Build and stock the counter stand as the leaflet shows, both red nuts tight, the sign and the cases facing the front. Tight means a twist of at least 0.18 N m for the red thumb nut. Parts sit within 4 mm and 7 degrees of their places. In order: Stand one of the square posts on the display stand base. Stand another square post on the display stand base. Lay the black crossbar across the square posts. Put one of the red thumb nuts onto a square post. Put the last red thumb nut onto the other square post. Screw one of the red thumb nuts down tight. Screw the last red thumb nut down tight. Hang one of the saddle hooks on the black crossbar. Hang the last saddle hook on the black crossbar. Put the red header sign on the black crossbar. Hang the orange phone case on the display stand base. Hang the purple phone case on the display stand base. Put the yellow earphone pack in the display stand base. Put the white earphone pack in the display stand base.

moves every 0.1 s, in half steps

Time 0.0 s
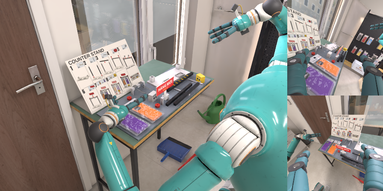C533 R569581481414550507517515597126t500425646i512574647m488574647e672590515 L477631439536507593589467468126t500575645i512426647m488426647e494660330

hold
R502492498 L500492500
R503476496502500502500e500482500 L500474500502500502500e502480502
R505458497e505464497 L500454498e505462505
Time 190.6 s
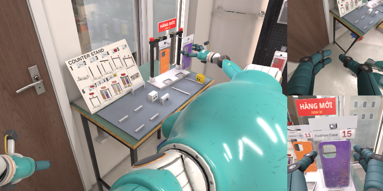C533 R558627561432499574574499568091t500446645i512554647m488554647e621640448 L420619346494574567600500508018t500518645i512483647m488484647e463549249

hold
hold
R491498509498500502500
R479498519498502502500
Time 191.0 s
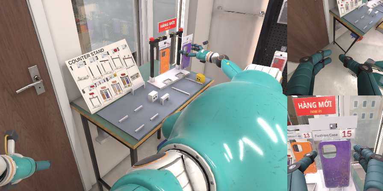C533 R557627562433499574574500567091t500446645i512554647m488554647e620639449 L421619346494574567600500508018t500518645i512483647m488484647e463549249

R474498523498502502500
R477500521
R479500519
R477502519
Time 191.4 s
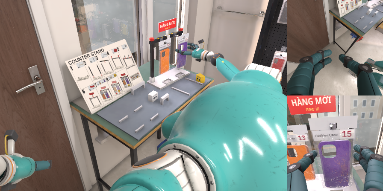C533 R552627567433499574574501567091t500446645i512554647m488554647e615638453 L421619346494574567600500508018t500518645i512483647m488484647e463549249

R477504519
R479504519
R481504517
R482502514
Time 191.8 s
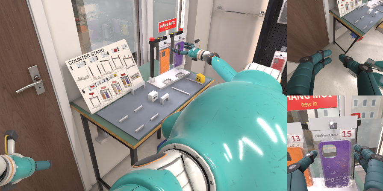C533 R547628571433499574574501567091t500446645i512554647m488554647e609637457 L421619346494574567600500508018t500518645i512483647m488484647e463549249

R489502506
R497500504
hold
hold
hold
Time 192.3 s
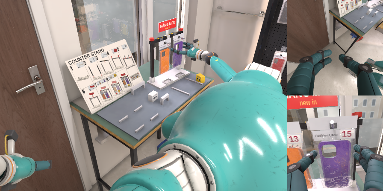C533 R546628572433500574574501567091t500446645i512554647m488554647e607637458 L421619346494574567600500508018t500518645i512483647m488484647e463549248

hold
R500504500
R500506500
hold
hold
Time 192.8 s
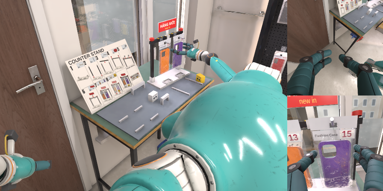C533 R546629572433500574574501567092t500445645i512555647m488555647e607637458 L421619346494574567600500508018t500518645i512483647m488484647e463549248

hold
Rt500508500i500495500m500495500
Rt500501500i500500501m500500501
Rt500498500i500501500m500501500
Rt500497500i500502500m500502500
Rt500496500i500503500m500503500
Rm500504500
Rt500497500m500502500
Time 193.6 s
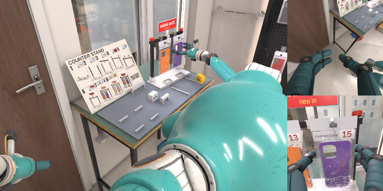C533 R546629572433500574574501567099t500442645i512557647m488558647e607637458 L421619346494574567600500508018t500518645i512483647m488484647e463549248

hold
R507502493
R517502482i500501500
R526500472m500501500
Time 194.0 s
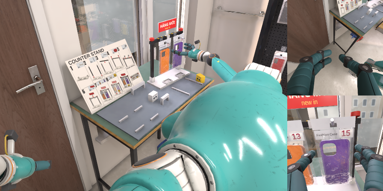C533 R548629569433500574574501567101t500440645i512558647m488558647e609638456 L420619346494574567600500508018t500518645i512483647m488484647e463549249

R531500464
R529500466
R522500475
R514500486483500518500
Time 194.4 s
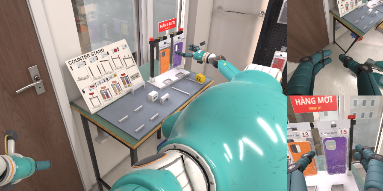C533 R554629563433500574574503567102t500440645i512559647m488559647e618639450 L421619346494574567600500508018t500518645i512483647m488484647e463549248

R505500495454500550500
R500500498435500571500
R500500500428498578500
R500498502440502562500t500509500i500493500m500493500
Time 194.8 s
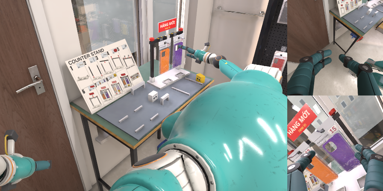C533 R555629563433500574555567550102t500440645i512559647m488559647e622636450 L421619346494574567600500508018t500518645i512483647m488484647e463549249

R502500502464508525500t500513500i500489500m500489500
R496496501482510499500i500489500m500489500
R496498499487510492500t500507500i500489500m500489500
R500502498485510492500t500504500i500489500m500489500
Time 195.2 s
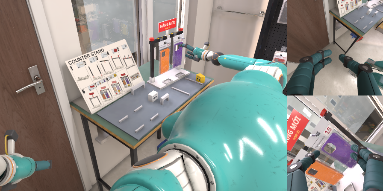C533 R555629563439510578557574535077t500452646i512546647m488546647e633612457 L421619346494574567600500508018t500518645i512483647m488484647e463549248

R506504501485512492500t500503500i500496500m500496500
R506504503483516489500t500505500i500496500m500496500
R503504505478518485500t500497500
R507502505476520484500t500501500i500494499m500494499
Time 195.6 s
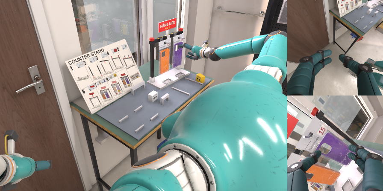C533 R556630564450526583567572517070t500454646i512541647m488541647e628583464 L421619346494574567600500508018t500518645i512483647m488484647e463549248

R512502504478520485500t500504500i500498500m500498500
R512504502478520487500i500497500m500497500
R510504499478520487500t500501500i500501500m500501500
R508508497478522485500t500502500i500499500m500499500
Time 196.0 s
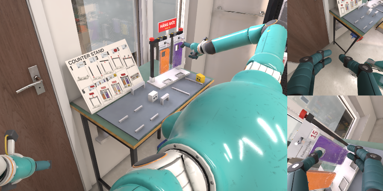C533 R559631564467544584575566495064t500458646i512538647m488539647e623572465 L421619346494574567600500508018t500518645i512483647m488484647e463549249

R509512495478522485500i500501500m500501500
R509516493476522484500
R509518491476524484500
R510520489476524484500
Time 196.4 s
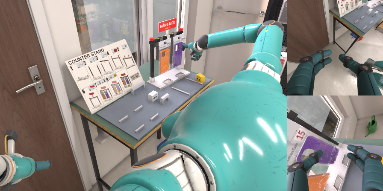C533 R562635562488561578579554471063t500459646i512539647m488539647e621573467 L421619346494574567600500508018t500518645i512483647m488484647e463549249

R512520488476526482500
R512520486478526483500
R512524486480526485500
R514524486480526485500
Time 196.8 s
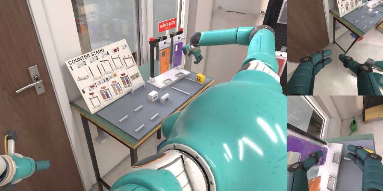C533 R565639559507572569578540451063t500459646i512539647m488539647e615579471 L421619346494574567600500508018t500518645i512483647m488484647e463549249

R512526484480528485500
R512528484480528485500
R514528484480528487500
R515528482480530487500
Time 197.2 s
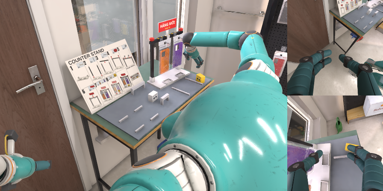C533 R569646554531580552567520429063t500459646i512539647m488539647e607585475 L421619346494574567600500508018t500518645i512483647m488484647e463549249

R515530482482530487500
R513530482482530487500
R512528484483528489500
R512524486485524492500
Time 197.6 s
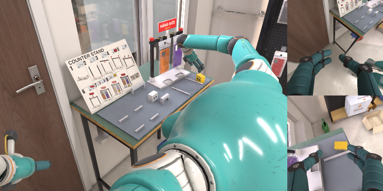C533 R572652550547582532551505414063t500459646i512539647m488539647e597592478 L420619346494574567600500508018t500518645i512483647m488484647e463549249

R510518489489518492500
R505512493493512495500
R503506496
hold
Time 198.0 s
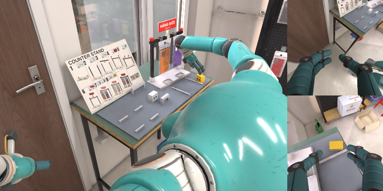C533 R573654549551582525544499410063t500459646i512539647m488539647e592594479 L420619346494574567600500508018t500518645i512483647m488484647e463549249

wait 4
R500500502
hold
hold
R502504500
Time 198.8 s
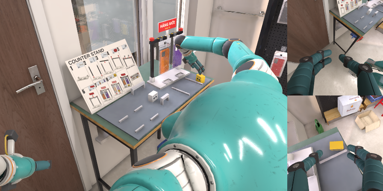C533 R573654549551582525545500410063t500459646i512539647m488539647e592594479 L421619346494574567600500508018t500518645i512483647m488484647e463549248

R508518503500500498500
R515534506
R519542507
R521542507
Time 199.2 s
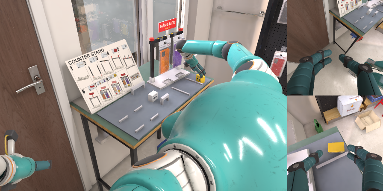C533 R576661550552582525545499410063t500459646i512539647m488539647e592597478 L421619346494574567600500508018t500518645i512483647m488484647e463549249

R519538507498500498500
R515530508
R513524508
R513520506
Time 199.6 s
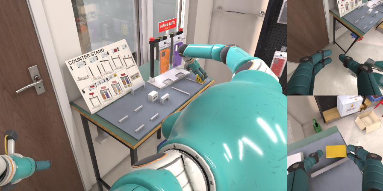C533 R580668552553581524544498410063t500459646i512539647m488539647e590601478 L420619346494574567600500508018t500518645i512483647m488484647e463549248

R508512503
R502506500
hold
Rt500508500i500492500m500492500
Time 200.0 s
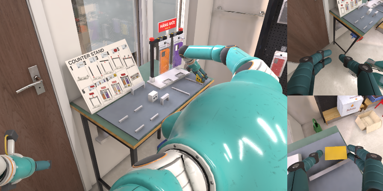C533 R581669552553581524545498411062t500459646i512539647m488539647e590602478 L421619346494574567600500508018t500518645i512483647m488484647e463549249

Rt500512500i500488500m500488500
Rt500508500i500493500m500493500
Rt500504499i500496499m500497499
Rt500507498i500495499m500495499
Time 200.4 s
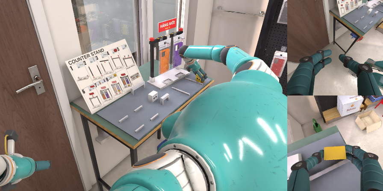C533 R581669552553581524545498411048t500467646i512532647m488532647e590602478 L421619346494574567600500508018t500518645i512483647m488484647e463549248

Rt500511497i500492498m500491498
hold
Rt500511498i500491498m500491498
hold
hold
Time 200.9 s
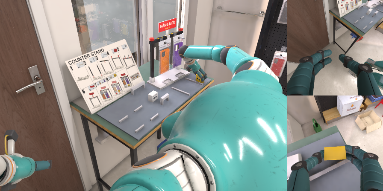C533 R581669552553581524545498411045t500468645i512531646m488531646e590602478 L421619346494574567600500508018t500518645i512483647m488484647e463549248

R500476500502498500500
R498456500504492503500
R498462500506482503500
R496482497510472503500
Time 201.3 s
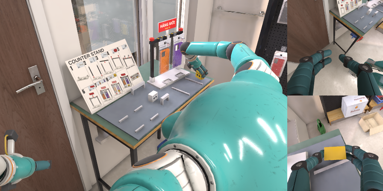C533 R580662552549581532553502415045t500469645i512531646m488531646e596597478 L421619346494574567600500508018t500518645i512483647m488484647e463549248

R494492497511466506500
R494496497511464506500
R494498497511464506500
R494496497511464506500
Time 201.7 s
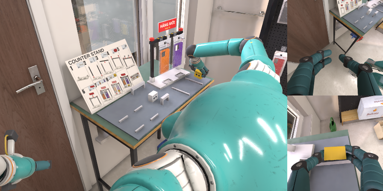C533 R579662552536580549571510430045t500469645i512531646m488531646e609591474 L421619346494574567600500508018t500518645i512483647m488484647e463549249

R496496497513464508500
R496498497513464508500
R496498499511464506500
R494498499511464506500
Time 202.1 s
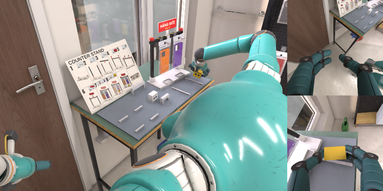C533 R577661552515575564588520457045t500469645i512531646m488531646e618584470 L421619346494574567600500508018t500518645i512483647m488484647e463549248

R496498497511464506500
R499498496511464506500
R501498496512464504500
R500498498510464503500
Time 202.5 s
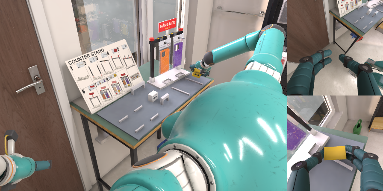C533 R576661551493570572595526484045t500469645i512531646m488531646e623577467 L421619346494574567600500508018t500518645i512483647m488484647e463549248

R501500496510462503500
R503498496510462503500
R507500495508464503500
R509500493506466501500
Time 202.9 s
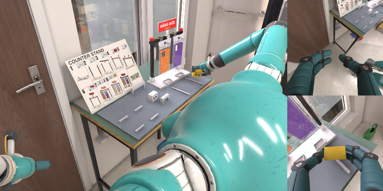C533 R577661551472565571595528512045t500469645i512531646m488531646e625573464 L421619346494574567600500508018t500518645i512483647m488484647e463549248

R509502493503468496500
R507502495501468494500
R500500498499470492500
R493498505498470486500
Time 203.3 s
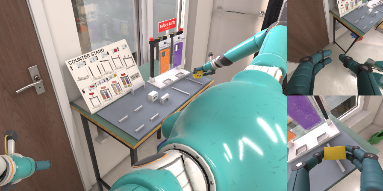C533 R577661549459567563591524534045t500469645i512531646m488531646e627573463 L421619346494574567600500508018t500518645i512483647m488484647e463549249

R480492513498470484500
R476492515498476484500
R478494515498482486500
R478492515498484486500
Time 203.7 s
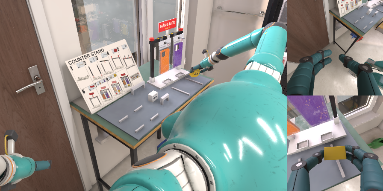C533 R572659553457572554586514549045t500469645i512531646m488531646e624574465 L420619346494574567600500508018t500518645i512483647m488484647e463549249

R471492518497480481500
R458488524495476477500
R451494529495476477500
R446498535497478479500
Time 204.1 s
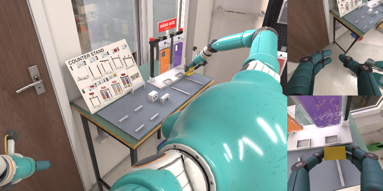C533 R562658558461581544577503563045t500469645i512531646m488531646e618580470 L421619346494574567600500508018t500518645i512483647m488484647e463549249

R455508532498484486500
R466516523
R482516514
hold
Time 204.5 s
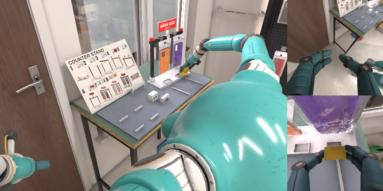C533 R556661562462583542574500567045t500469645i512531646m488531646e609588474 L420619346494574567600500508018t500518645i512483647m488484647e463549249

hold
R500500500
hold
R497500504
R495500505498500498500
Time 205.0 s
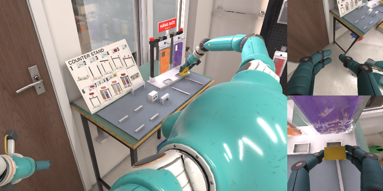C533 R556661563462582542574500567045t500469645i512531646m488531646e609588474 L421619346494574567600500508018t500518645i512483647m488484647e463549248

R491502507
R491502507
R491502507
R491502507
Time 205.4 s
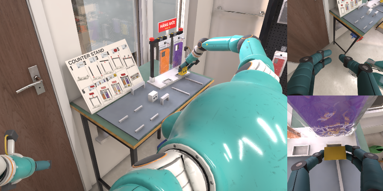C533 R554661564463583541574500567045t500469645i512531646m488531646e606590475 L420619346494574567600500508018t500518645i512483647m488484647e463549249

R491502507498500500500
R491502507
R491502507
R493502507
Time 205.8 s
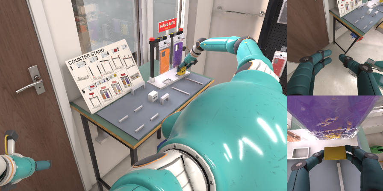C533 R552662566463584540574500567045t500469645i512531646m488531646e603592476 L421619346494574567600500508018t500518645i512483647m488484647e463549249

R493500509498502500500
R491502509
R493506505
R498508502
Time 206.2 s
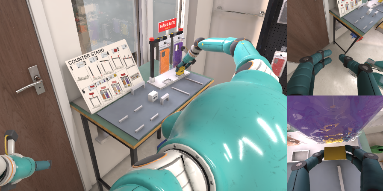C533 R551662567463584540575501567045t500469645i512531646m488531646e600594477 L420619346494574567600500508018t500518645i512483647m488484647e463549248

R500508500
R500508500
R500510500
R500510500
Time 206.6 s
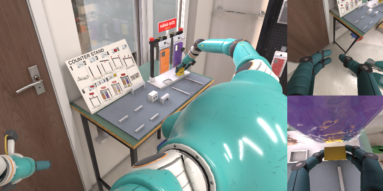C533 R550664567463584540575501567045t500469645i512531646m488531646e599595477 L421619346494574567600500508018t500518645i512483647m488484647e463549248

R500510500
R500508500
R500506500
hold
